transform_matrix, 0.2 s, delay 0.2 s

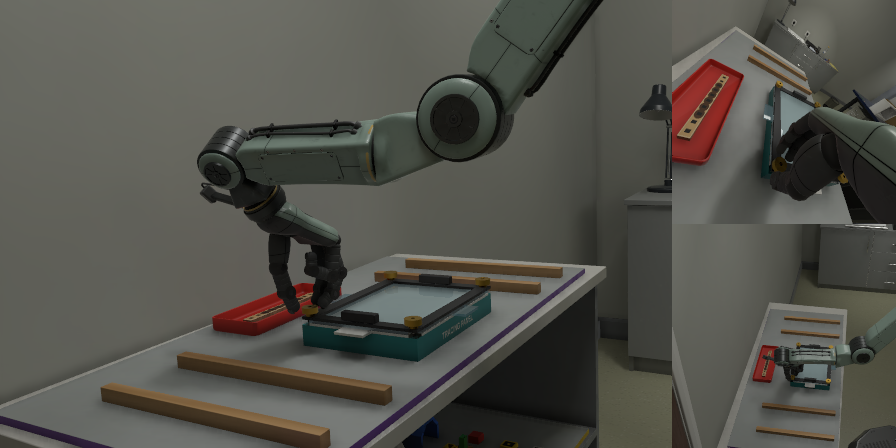R 586 -216 86, 0 1 -100, -67 -74 0, 29, tips 20 34 148, 31 83 150, 8 81 149, -14 51 70. Base. Camera 274 880 370, 23 -96 -15, -97 -22 -6
matrix: 0.738 -0.675 0.001 0.586 -0.675 -0.738 0.006 -0.216 -0.003 -0.005 -1.000 0.086; gripper: 0.029; thumb: 0.020 0.034 0.148; index: 0.031 0.083 0.150; middle: 0.008 0.081 0.149; ring: -0.014 0.051 0.070
base: 0.000 0.000 0.000

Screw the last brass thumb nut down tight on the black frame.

matrix: 0.991 -0.130 -0.001 0.586 -0.130 -0.991 -0.002 -0.216 -0.001 0.002 -1.000 0.093; gripper: 0.032; thumb: 0.020 0.032 0.148; index: 0.031 0.082 0.150; middle: 0.008 0.082 0.150; ring: -0.014 0.049 0.078
